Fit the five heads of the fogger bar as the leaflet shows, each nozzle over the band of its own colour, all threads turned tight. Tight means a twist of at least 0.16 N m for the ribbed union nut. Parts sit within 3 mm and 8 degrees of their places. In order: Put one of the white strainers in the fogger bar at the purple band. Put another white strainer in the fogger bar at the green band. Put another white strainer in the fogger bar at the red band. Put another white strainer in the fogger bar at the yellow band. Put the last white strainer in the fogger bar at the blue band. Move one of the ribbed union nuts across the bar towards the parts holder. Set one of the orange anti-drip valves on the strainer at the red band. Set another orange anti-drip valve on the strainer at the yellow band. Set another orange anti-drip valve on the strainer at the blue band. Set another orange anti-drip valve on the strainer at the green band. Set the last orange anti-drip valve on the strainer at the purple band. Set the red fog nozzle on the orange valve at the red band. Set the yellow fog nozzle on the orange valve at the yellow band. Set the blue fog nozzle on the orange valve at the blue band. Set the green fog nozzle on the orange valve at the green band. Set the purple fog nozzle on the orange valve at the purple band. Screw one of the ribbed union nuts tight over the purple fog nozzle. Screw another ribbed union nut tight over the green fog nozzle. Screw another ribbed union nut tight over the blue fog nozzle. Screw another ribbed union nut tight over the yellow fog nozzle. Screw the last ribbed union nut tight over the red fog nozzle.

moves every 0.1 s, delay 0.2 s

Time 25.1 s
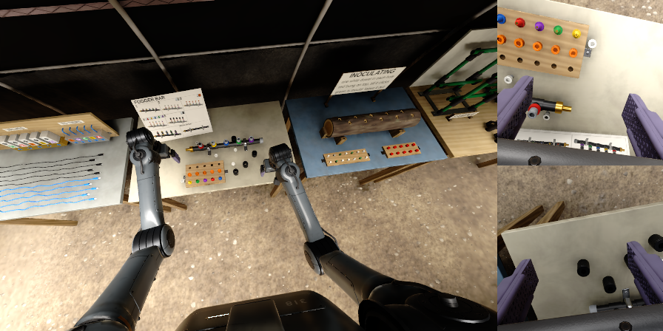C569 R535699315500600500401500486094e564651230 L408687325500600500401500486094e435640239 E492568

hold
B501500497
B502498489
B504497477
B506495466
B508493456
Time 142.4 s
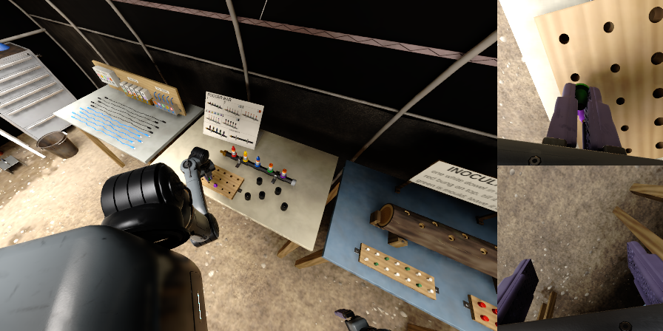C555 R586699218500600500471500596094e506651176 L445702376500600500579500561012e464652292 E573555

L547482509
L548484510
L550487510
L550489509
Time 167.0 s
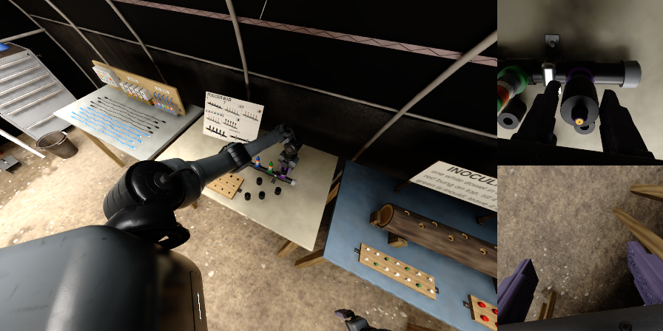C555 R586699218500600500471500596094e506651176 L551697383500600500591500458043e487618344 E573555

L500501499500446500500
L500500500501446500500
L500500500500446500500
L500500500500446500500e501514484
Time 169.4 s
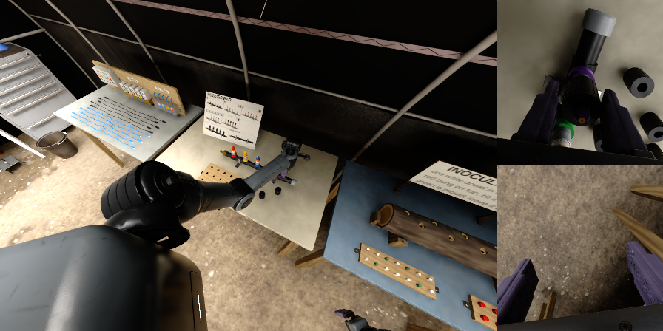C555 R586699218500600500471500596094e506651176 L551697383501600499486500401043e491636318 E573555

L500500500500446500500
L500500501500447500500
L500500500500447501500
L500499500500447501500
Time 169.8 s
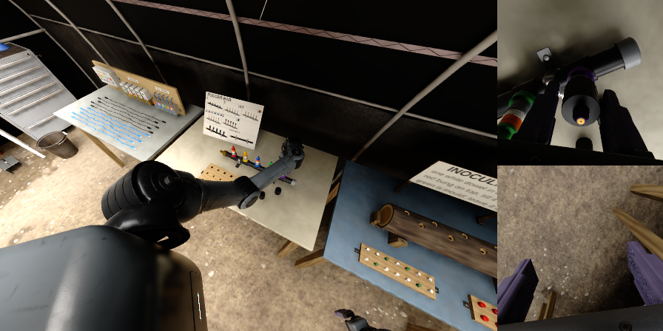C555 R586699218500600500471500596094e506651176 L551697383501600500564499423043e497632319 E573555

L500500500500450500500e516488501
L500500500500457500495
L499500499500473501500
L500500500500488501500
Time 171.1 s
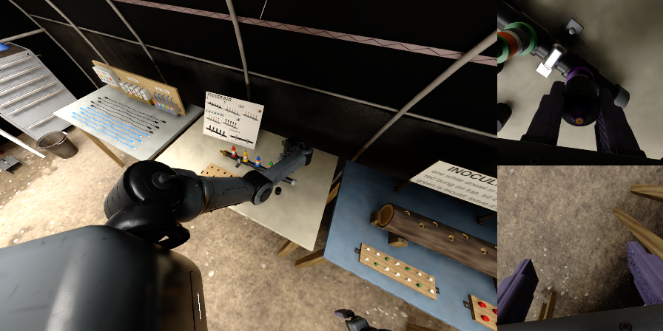C555 R586699218500600500471500596094e506650176 L551697383500600500600500499034e506625320 E573555

L501500500500520500500
L501500500500539500500e485513499
L501500501500548500500
L500500501500553500500
L500500501500555500500
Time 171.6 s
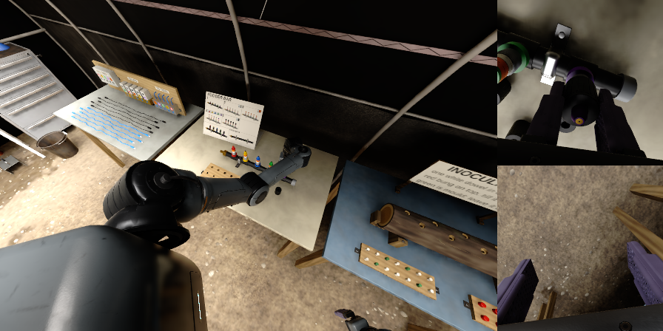C555 R585699218500600500471500596094e506650176 L551697383500600500588500453034e501629320 E573555

L500500501500554500500
L500500501500554500500
L500500501500555500500
L500500501500554500500
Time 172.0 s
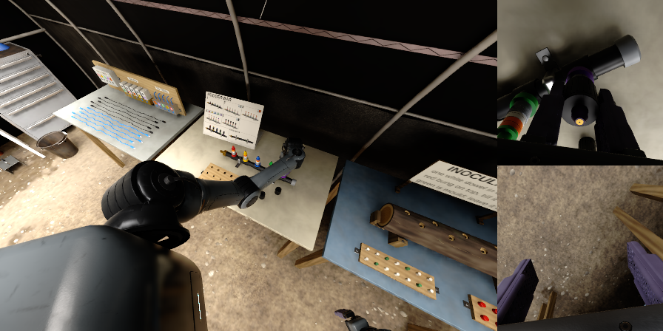C555 R586699218500600500471500596094e506650176 L551697383500600500524500403034e494634319 E573555

L500500501500554500500
L500499501500555500500
L500499502500554500500
L500499502500554500500
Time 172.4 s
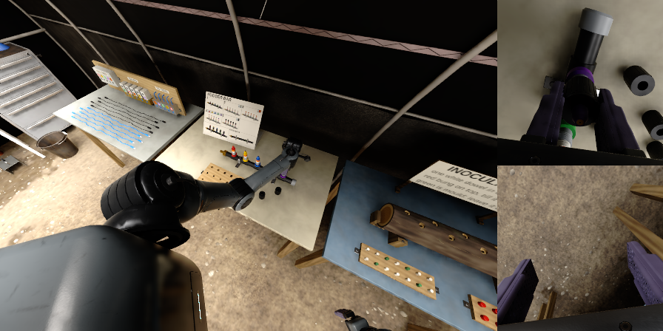C555 R586699218500600500471500596094e506651176 L551697383500600500444500417034e489637318 E573555

L500499502500554500504
L500499502500555500500
L500499502500555500500
L501499502500554500500
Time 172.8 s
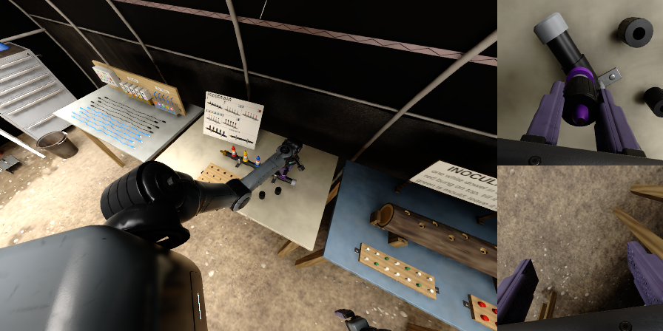C555 R586699218500600500471500596094e506650176 L551697383500600500401500486034e487638319 E573555

L501499503500554500500
L501499503500554500500e500493512
L501499502500555500500
L501499502501555500500
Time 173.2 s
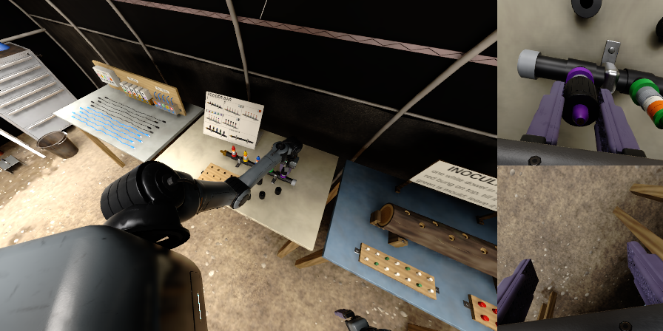C555 R586699218500600500471500596094e506650176 L550697383500600499423500564034e487636322 E573555

L502499502501554499500
L502499502500554499500
L502499502500554500500
L502499501500555500500e501484522
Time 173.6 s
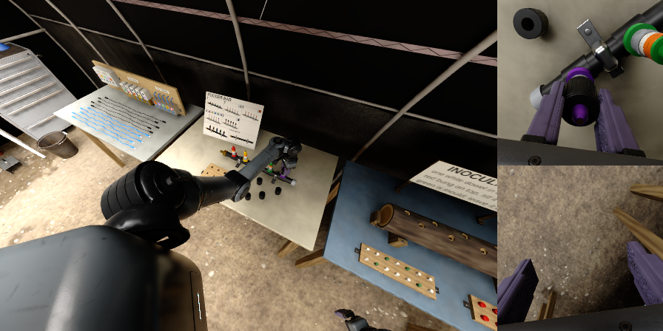C555 R585699218500600500471500596094e506650176 L550697383499600500495500600034e487633328 E573555

L502499501500554499500
L502499501500554499500
L502499501500555500500
L502499501500554500500
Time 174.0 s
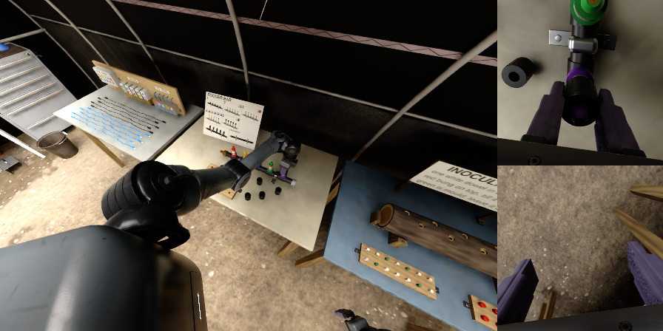C555 R585699218500600500471500596094e506651176 L550697383500600500571500570034e487626336 E573555

L502499500500554500500
L501499500500554500500
L501499500499554500500e501491508
L501499500499554500500
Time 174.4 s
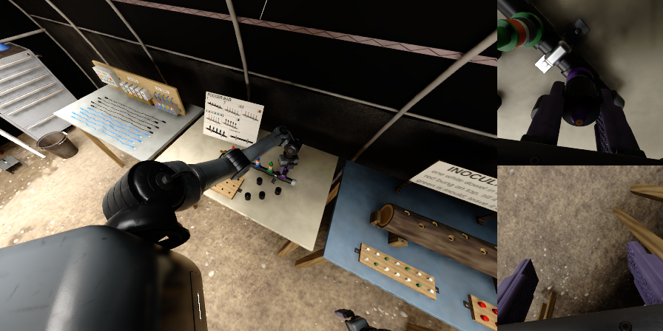C555 R586699218500600500471500596094e506651176 L551697383500600500600500494034e487620343 E573555

L501499500500554500500
L501499500500554500500
L500499500500553500500
L500499501500550500500
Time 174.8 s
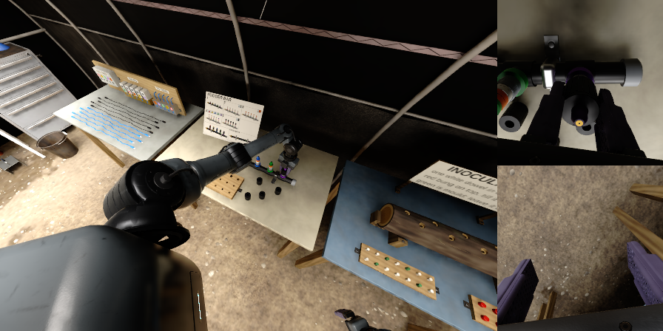C555 R586699218500600500471500596094e506650176 L551697383500600500563500422034e488616346 E573555

L500499501500544500510
L500499501500528500509
L500499501500512500500
hold
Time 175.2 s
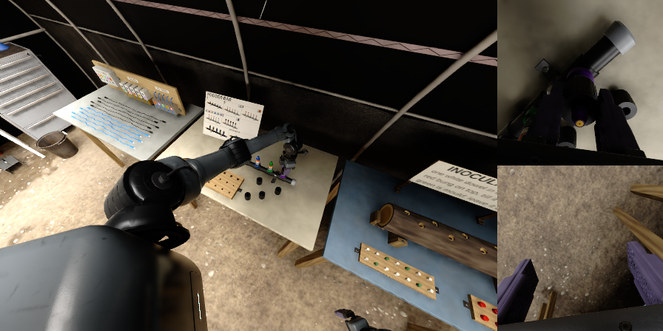C555 R586699218500600500471500596094e506651176 L551697383500600500505500400034e488613348 E573555

L500500500500501500500
hold
hold
hold
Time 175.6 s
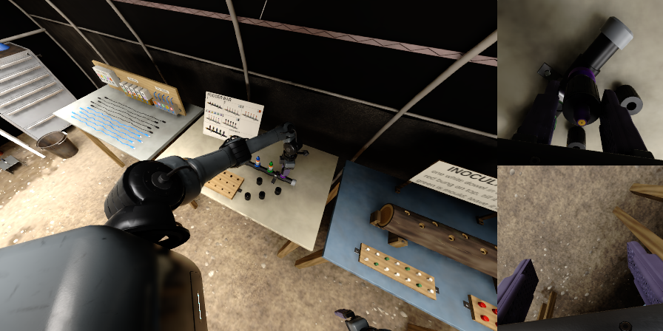C555 R586699218500600500471500596094e506651176 L551697383500600500502500400043e488613348 E573555

hold
L500500500500480500500
L500500500500460500500e500507494
L500500499500452500500
L499501499500448500500
L500500500500447500500
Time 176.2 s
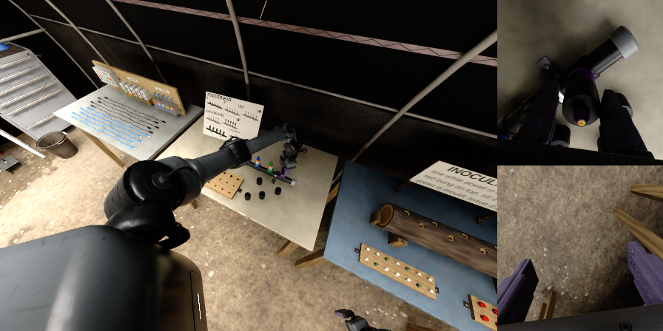C555 R586699218500600500471500596094e506650176 L551697383500600500541500409043e488615346 E573555

L500500501500446500500
L500500500500446500500e500511491
L500500500500446500500
L500500500500446500500
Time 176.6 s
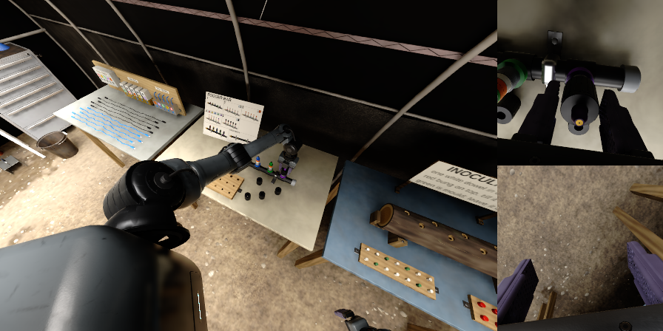C555 R586699218500600500471500596094e506651176 L551697384500600500595500468043e487619343 E573555

L500500501500446500500
L500501500500446501500e500514486
L500500500501447501500
L500500499500447500500
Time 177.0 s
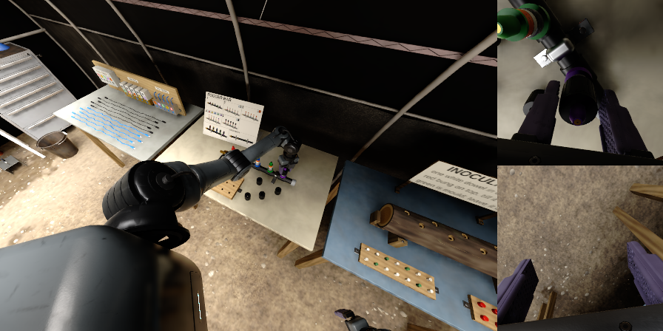C555 R586699218500600500471500596094e506651176 L551697384500600500587500549043e487624338 E573555

L500500500500446500500
L500501500501446500500
L500500499501446500500
L500500499500447500500
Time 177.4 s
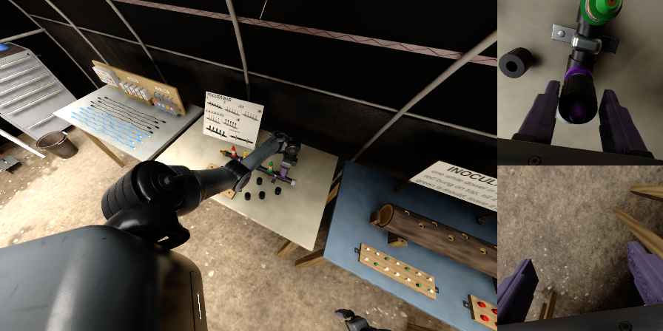C555 R586699218500600500471500596094e506650176 L551697384500600500523500597043e487631331 E573555

L501500501500447500500
L500500501500447500500
L500500500501446500500
L500500500501447501500
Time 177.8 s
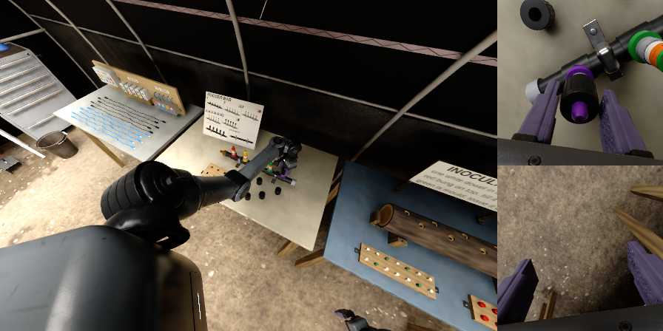C555 R586699218500600500471500596094e506650176 L551697384500600500443500582043e487635324 E573555

L500500500500447500500
L501500500500446500500
L500500500500446500500
L500500500501447500500
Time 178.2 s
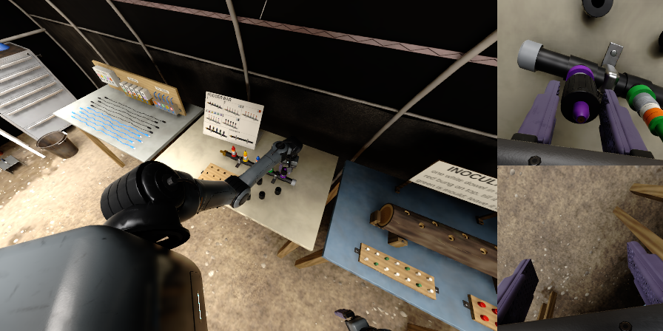C555 R586699218500600500471500596094e506650176 L551697384500600499401500513043e487637320 E573555

L500500500501447500500
L500500500500447500500
L500500500500446500500
L500500500500446501500
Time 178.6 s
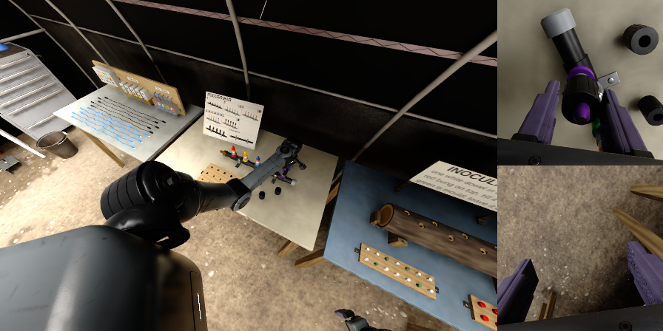C555 R586699218500600500471500596094e506650176 L551697383500600500423500436043e488637318 E573555

L500500500500447501500
L500500501501447500500
L500500500501446500500e509494500
L500500499500446500500
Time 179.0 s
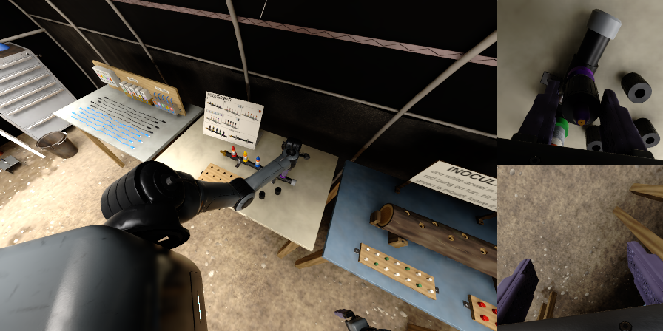C555 R586699218500600500471500596094e506650176 L551697384500600500496500400043e493635319 E573555

L500499500500446500500
L501500501500447501500
L500500501500448501500e517487502
L500500500500450500500
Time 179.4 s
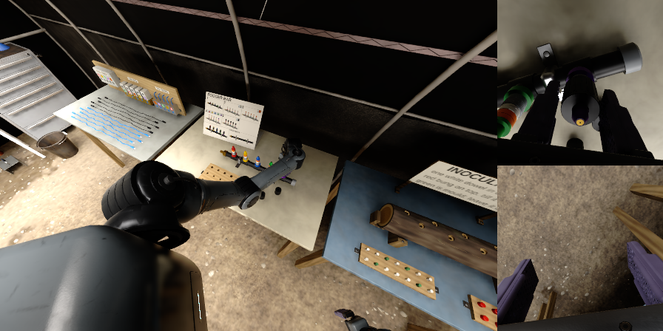C555 R586699218500600500471500596094e506651176 L551697383500600500572500431043e499630319 E573555

L499500499500457500495
L500499499500473501500
L500500500500488501500
L500500501
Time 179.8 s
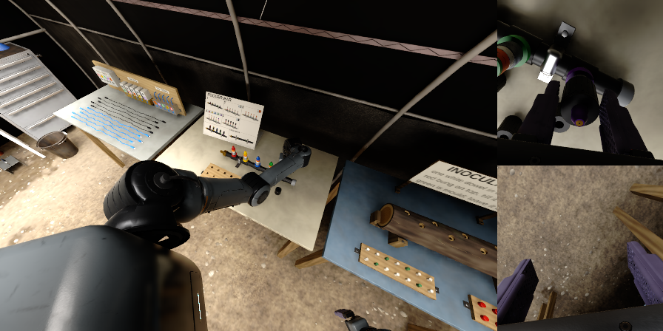C555 R586699218500600500471500596094e506650176 L551697383500600500600500493043e505626319 E573555

hold
L500500500500500500495
hold
L501500500500501499495
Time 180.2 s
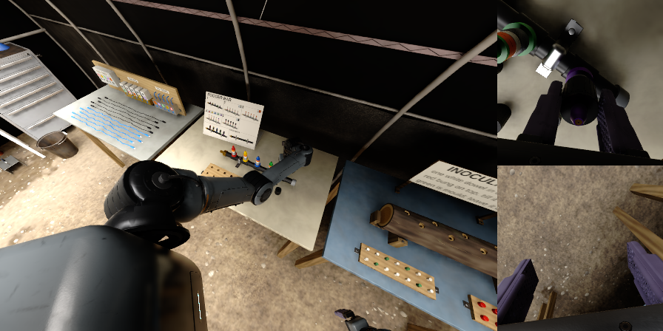C555 R586699218500600500471500596094e506651176 L551697383499600500600501499034e506625319 E573555

hold
L501500500500500500495
hold
hold
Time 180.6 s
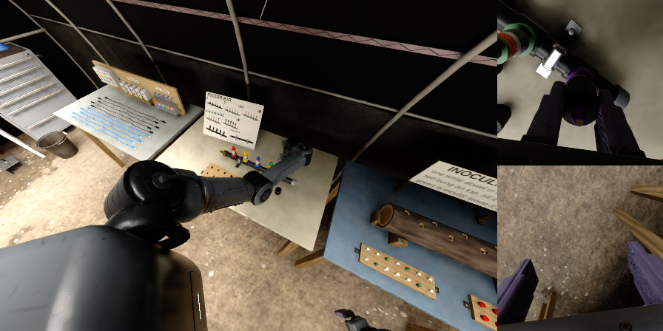C555 R586699218500600500471500596094e506650176 L551697383500600500600500499033e506625319 E573555

L501500500500514500500
L501500500500530500504e488511499
L501500500500542500500
L500500500500550500500
L500500500500554500500
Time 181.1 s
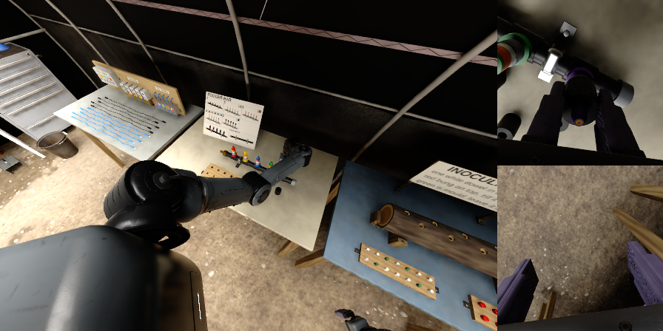C555 R585699218500600500471500596094e506651176 L551697383500600500595500469033e501629319 E573555

L500500500500554500500
L500500500500554500500
L500500501500554500500
L500500501500554500500
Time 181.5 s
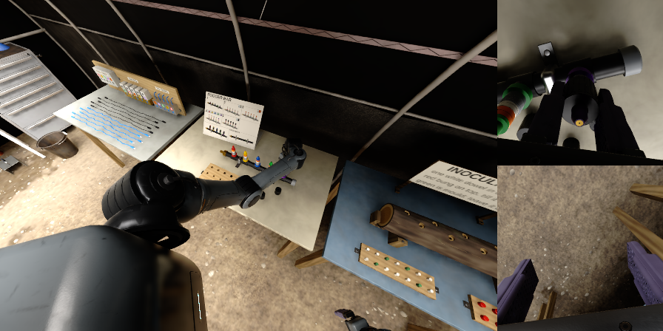C555 R586699218500600500471500596094e506650176 L551697383500600500542500409033e494634319 E573555

L499500501500554500500
L499500501500554500500
L500500502500554500500
L500500502500554500500
